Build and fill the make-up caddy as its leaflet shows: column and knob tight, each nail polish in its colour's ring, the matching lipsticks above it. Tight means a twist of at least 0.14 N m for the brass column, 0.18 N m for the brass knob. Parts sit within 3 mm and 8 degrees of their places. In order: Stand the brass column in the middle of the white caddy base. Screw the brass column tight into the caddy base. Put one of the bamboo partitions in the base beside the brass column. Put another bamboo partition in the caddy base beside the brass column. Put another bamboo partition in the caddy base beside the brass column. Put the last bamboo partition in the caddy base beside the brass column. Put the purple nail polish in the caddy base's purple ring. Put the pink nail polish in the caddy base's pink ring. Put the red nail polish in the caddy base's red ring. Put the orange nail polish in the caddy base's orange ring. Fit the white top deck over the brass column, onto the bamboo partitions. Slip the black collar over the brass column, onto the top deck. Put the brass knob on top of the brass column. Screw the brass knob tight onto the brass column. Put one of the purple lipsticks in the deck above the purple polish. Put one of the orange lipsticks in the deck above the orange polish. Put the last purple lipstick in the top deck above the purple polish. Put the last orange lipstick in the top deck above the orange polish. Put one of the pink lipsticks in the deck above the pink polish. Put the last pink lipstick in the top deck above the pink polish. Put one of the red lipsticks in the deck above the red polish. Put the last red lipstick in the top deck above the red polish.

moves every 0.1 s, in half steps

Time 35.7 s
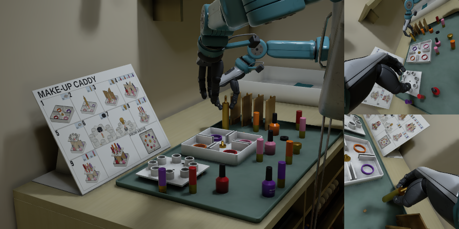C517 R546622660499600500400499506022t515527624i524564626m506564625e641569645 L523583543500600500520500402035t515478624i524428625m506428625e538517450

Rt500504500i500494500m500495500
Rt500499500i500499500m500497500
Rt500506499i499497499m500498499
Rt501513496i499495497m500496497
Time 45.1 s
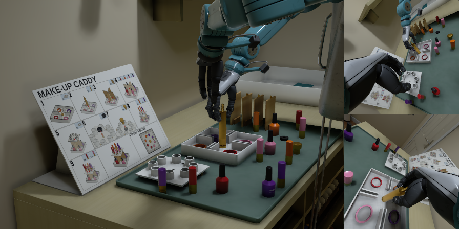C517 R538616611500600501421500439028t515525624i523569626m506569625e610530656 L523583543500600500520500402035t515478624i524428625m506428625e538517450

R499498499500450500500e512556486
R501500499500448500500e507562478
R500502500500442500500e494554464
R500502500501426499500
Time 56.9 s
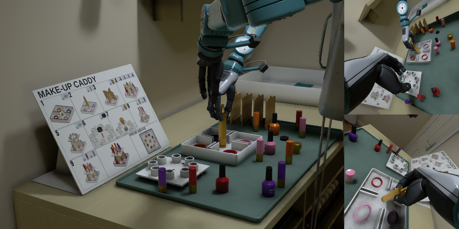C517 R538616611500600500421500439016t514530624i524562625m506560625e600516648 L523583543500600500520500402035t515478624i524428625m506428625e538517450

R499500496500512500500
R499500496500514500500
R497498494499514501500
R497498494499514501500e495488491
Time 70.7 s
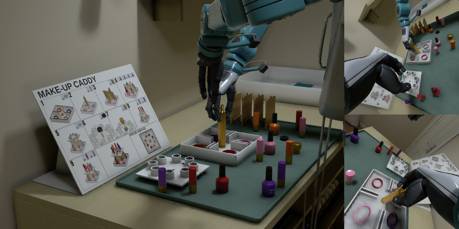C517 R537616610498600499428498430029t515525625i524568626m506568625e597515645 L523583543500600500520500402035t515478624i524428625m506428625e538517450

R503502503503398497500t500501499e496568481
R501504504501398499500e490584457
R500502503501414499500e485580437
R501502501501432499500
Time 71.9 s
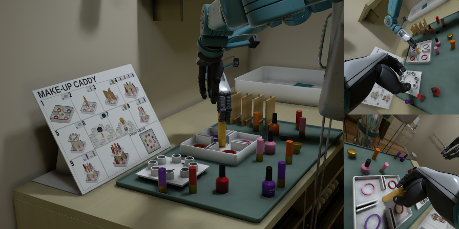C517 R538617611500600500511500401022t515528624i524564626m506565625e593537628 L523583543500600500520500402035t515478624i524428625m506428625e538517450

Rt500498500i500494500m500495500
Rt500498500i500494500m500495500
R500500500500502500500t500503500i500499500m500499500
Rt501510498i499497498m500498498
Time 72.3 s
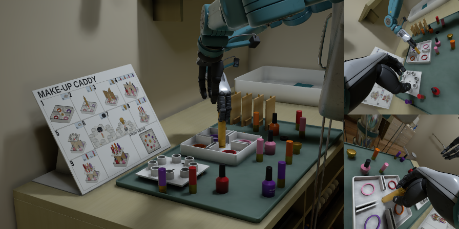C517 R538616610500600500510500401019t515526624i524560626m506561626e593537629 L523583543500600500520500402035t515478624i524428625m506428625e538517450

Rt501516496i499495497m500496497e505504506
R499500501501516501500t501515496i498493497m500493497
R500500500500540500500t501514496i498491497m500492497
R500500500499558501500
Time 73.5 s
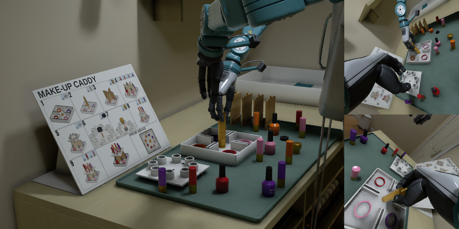C517 R538617610500600500430500428016t514530624i524560625m507562625e602521650 L523583543500600500520500402035t515478624i524428625m506428625e538517450

R501500501500516500500
R501500501500516500500
R500500500500516500500
R501500501500516500500
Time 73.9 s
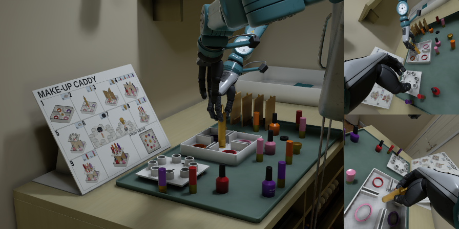C517 R538617610499600500422500437016t514530624i524560625m507562625e600517649 L523583543500600500520500402035t515478624i524428625m506428625e538517450

R501500501500516500500
R500500500500516500500t503514496
R500498500500516500500
R500498500500518500500e495486491
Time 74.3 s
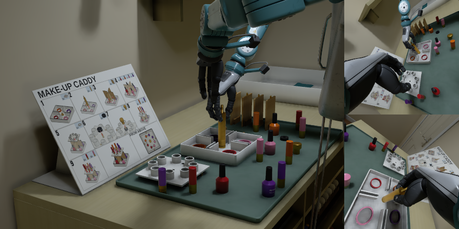C517 R538617610499600500416499446016t515530624i524560625m507562625e597513646 L523583543500600500520500402035t515478624i524428625m506428625e538517450

R500500500500536500500e496488493
R499500501500564500500e495492491
R500500500501580499500e499510499
R500500500500594500500e511544512
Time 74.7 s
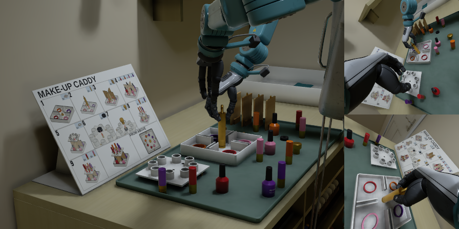C517 R537617610499600500401499485016t515529624i524560625m507561625e597513645 L523583543500600500520500402035t515478624i524428625m506428625e538517450

R500500500500606500500e521586514
R500500500500614500500e524618497
R501500501499618499500e508610465
R501500501499620501500
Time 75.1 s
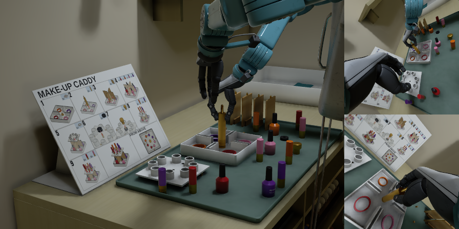C517 R537617611500600500422500562016t515530624i524560626m507562625e600533643 L523583543500600500520500402035t515478624i524428625m506428625e538517450

R500500500500620503500
R499498499500618503500e487576400
R500500500501618501500
R503502500501602501500
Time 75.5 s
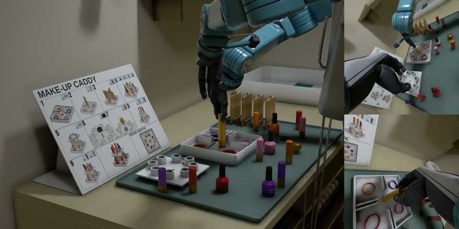C517 R537617611500600499487501599016t515530624i524560626m507562625e597547623 L523583543500600500520500402035t515478624i524428625m506428625e538517450

R501500499501580501500
R501500499501548501500
hold
R501500499501504501500
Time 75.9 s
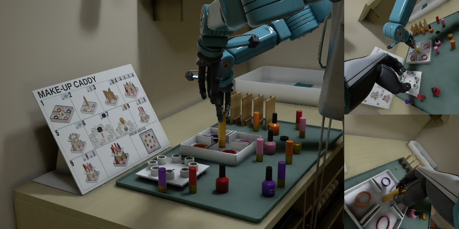C517 R538617611500600500535500594016t516530624i524561626m507561625e593546611 L522583543500600500520500402035t515478624i524428625m506428625e538517450

hold
Rt501513497i499494498m499494498
Rt500505499i499497499m500497499
Rt500499500i499500500m500501500
Ri500501500
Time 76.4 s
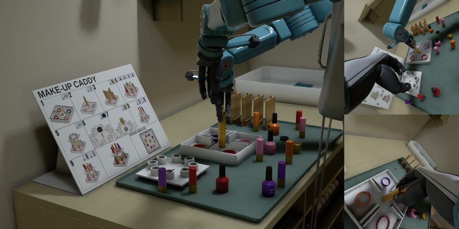C517 R538617611500600500536500593018t517529624i524562626m507562625e593546610 L522583543500600500520500402035t515478624i524428625m506428625e538517450

R500502500501496501500t499498500i500501500m500502500
R499502501500476503500t499498500i500502500m500502500
R499500501499450501500t499496500i500503500m500504500
R499500501500424500500t500497500i500503500
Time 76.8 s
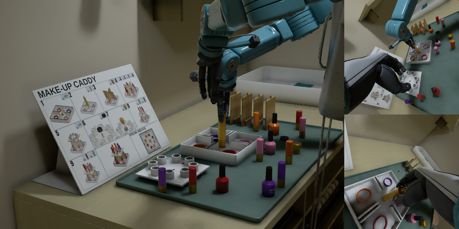C517 R538617611500600500524500597022t516527624i524564626m507564625e595548617 L523583543500600500520500402035t515478624i524428625m506428625e538517450

R499500501500406500500t500499500
R500500500500398500500i500503499m500502500
R500500500500396500500t499501500i499502499
R500500500499396501500
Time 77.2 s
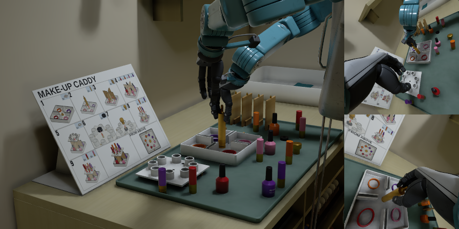C517 R538617611500600501446499584027t516525624i524568625m507568625e603547637 L523583543500600500520500402035t515478624i524428625m506428625e538517450

R500500500497396500500t499500500e538466582
R499500499499394499500
R497500500500394500500e527452559
R499500499497396500500
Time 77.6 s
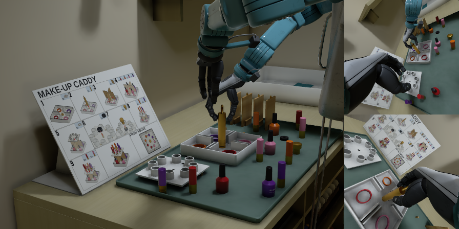C517 R538617611500600501405500531028t515525624i524568625m507568625e610538652 L523583543500600500520500402035t515478624i524428625m506428625e538517450

R500500500497398500500e491424525
R497498503499426501500
R494494503499462501500
R496498501497482500500
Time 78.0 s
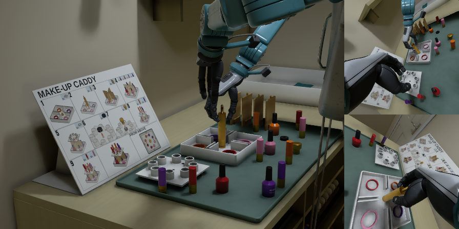C517 R538617611500600501405500467028t515525624i524568625m507568625e607526655 L522583543500600500520500402035t515478624i524428625m506428625e538517450

R497498500499486499500
R499500499500488500500
R497500500500488500500
R500500500500486500500
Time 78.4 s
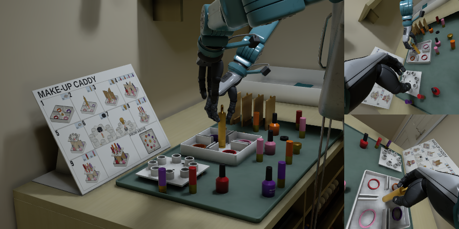C517 R538617610500600500409500458028t515525624i524568625m507568625e604522653 L523583543500600500520500402035t515478624i524428625m506428625e538517450

R500498500500486500500
R500500500499486499500
R499500501500486500500
R496498501501486501500
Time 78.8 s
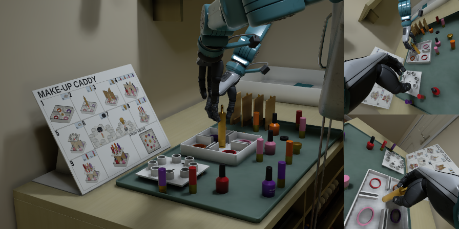C517 R538617611500600500414500448028t515525624i524568625m507568625e600516649 L523583543500600500520500402035t515478624i524428625m506428625e538517450

R500500500500486500500
R500498497500486500500e487488483
R499498499500486500500
R500500500500474500500e501512501
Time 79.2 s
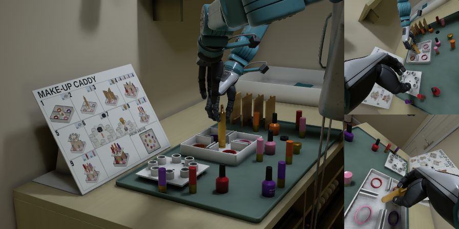C517 R537617610499600500420499440028t515525624i524568625m507568625e597513645 L523583543500600500520500402035t515478624i524428625m506428625e538517450

R500500500500440500500e503530500
R503502500501408499500e502556493
R503502503503398497500e495576474
R501502504501404499500e488584451
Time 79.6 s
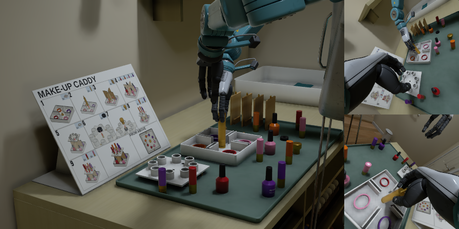C517 R537616610499600500466500406028t515525624i524568625m507568625e597524643 L523583543500600500520500402035t515478624i524428625m506428625e538517450

R501502504501422499500e481576433
R501502501501442499500
R501502499500466500500
hold
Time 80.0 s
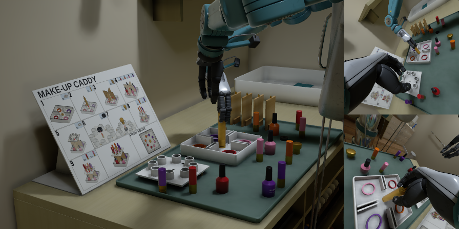C517 R538617611500600500510500401028t515525624i524568625m507568625e593536629 L523583543500600500520500402035t515478624i524428625m506428625e538517450

hold
hold
Rt500505500i500496500m500495500
hold
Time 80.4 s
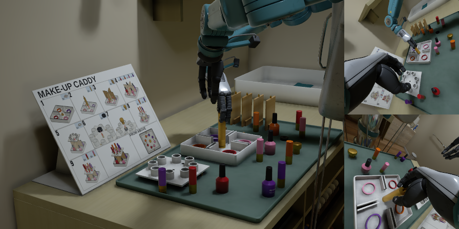C517 R538617611500600500511500401027t515526624i524568625m507567625e593536628 L523583543500600500520500402035t515478624i524428625m506428625e538517450

Rt500505500i500496500m500495500e506504503
Rt500504500i500496500m500495500
R500500500500502500500t500499500i500496500m500494500
Ri500496500m500500499
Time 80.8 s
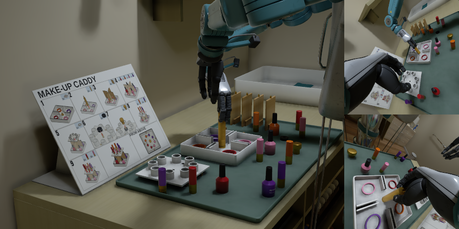C517 R538617611500600500510500401019t515528625i524563625m507562626e594537629 L523583543500600500520500402035t515478624i524428625m506428625e538517450

Ri500498500
R500500503500506500500t500509498m500496498e508502514
R500500503500526500500t501514497i499496499m499492498e521490552
R500500500500546500500i499495498
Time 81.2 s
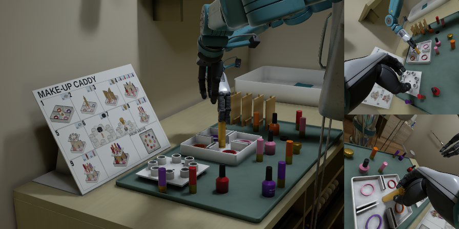C517 R538617611500600500502500400018t515529624i524562626m507562625e596536634 L523583543500600500520500402035t515478624i524428625m506428625e538517450

R501500501500566500500t501513497
R500500500500586500500t501514496i499494498m500492497
R500500500499590501500t501516495i499493497m500491496
R501500501497564503500
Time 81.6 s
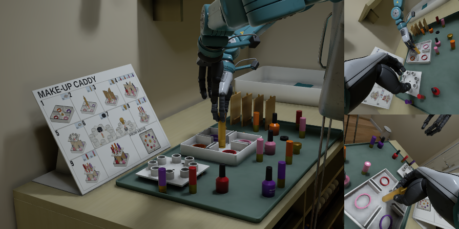C517 R538617611500600501448501415016t515530624i524561625m506562626e603527649 L523583543500600500520500402035t515478624i524428625m506428625e538517450

R501500501499532501500
R500500500500518500500t501514495i499493498
R500500500500516500500t501510497i499495499m500493497
R500500500500518500500
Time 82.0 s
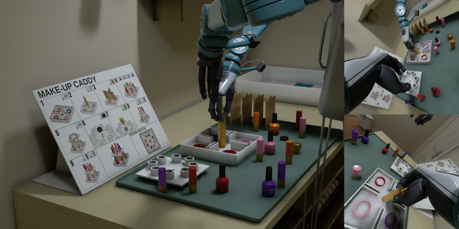C517 R538617611499600500432500427016t515530624i524561625m506562625e603522651 L523583543500600500520500402035t515478624i524428625m506428625e538517450

R500500500500518500500
R501500499500516500500
R500500500500516500500
R500500500500516500500t501511497
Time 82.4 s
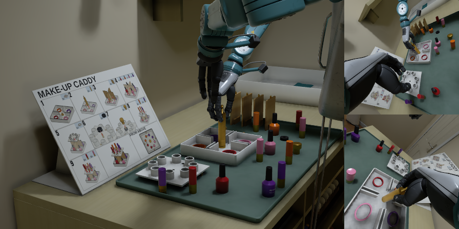C517 R538617611499600500423500436017t515530624i524561625m507562625e600518649 L523583543500600500520500402035t515478624i524428625m506428625e538517450

R501500499500516500500
R501500499500516500500
R501498499499516499500
R499498499499516499500m499492497e493484490
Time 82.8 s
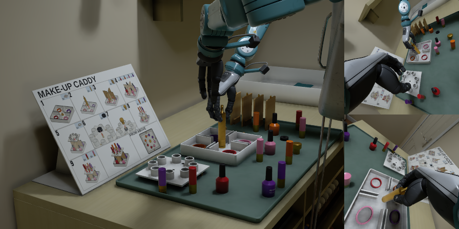C517 R538617611500600500416500446017t515530624i524561625m507562625e598514646 L522583543500600500520500402035t515478624i524428625m506428625e538517450

R499498499500528500500t502513496i499494498e493492493
R500498500501552501500t502515496m499491496
R501500501500570500500t502517495i499494498e495494491
R500500500500582500500m500491496e504524504
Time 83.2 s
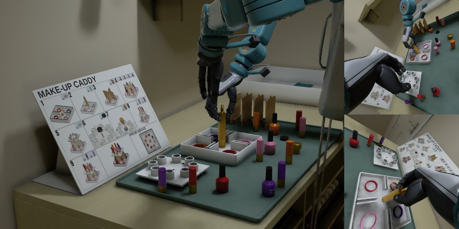C517 R538617611499600500402499478016t515530624i524561625m506561625e596512644 L523583543500600500520500402035t515478624i524428625m506428625e538517450

R499500499500598500500e516564515
R499500499500612500500e524602508
R500500500500616500500e518616484
R501500501500618500500
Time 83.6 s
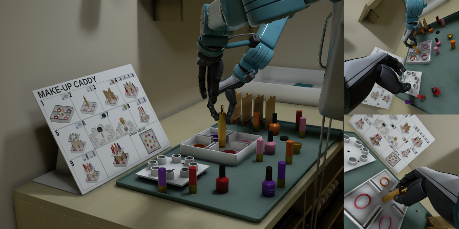C517 R537617611500600500416500554016t515530624i524561625m506561625e600530644 L523583543500600500520500402035t515478624i524428625m506428625e538517450

R500500500499620501500
R497498500500618503500e485574410
R497498500501618501500e493578395
R501500501501612501500
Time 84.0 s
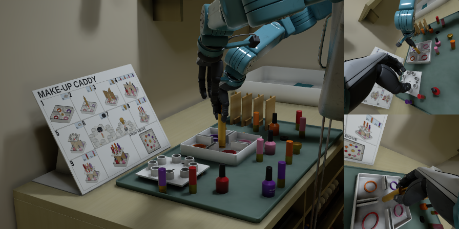C517 R537617611500600500487500599016t515530624i524561625m506561625e597546626 L523583543500600500520500402035t515478624i524428625m506428625e538517450

R503500500501592501500
R501500499501564501500
R500500500501532501500
hold
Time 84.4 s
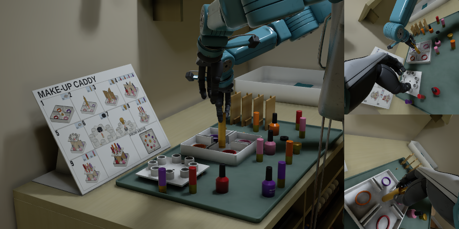C517 R538617611500600500535500594016t516530624i524561625m506561625e593547611 L522583543500600500520500402035t515478624i524428625m506428625e538517450

hold
Rt500513496i498494498m500492496
R501500501t500505499i499497499m500496499
R501500501501498501500t500499500i500501500m500501500
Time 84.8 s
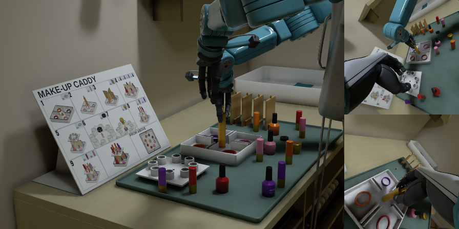C517 R538617611500600500535500594017t517530624i524562625m506561625e593547611 L522583543500600500520500402035t515478624i524428625m506428625e538517450

R500500500501494501500t500499500
R499500501500472500500t500499500i500502500m500502500e509500536
R499500501500444500500t500498500i500502500m500502500
R500502503500418500500t499496500i500503500m500504500
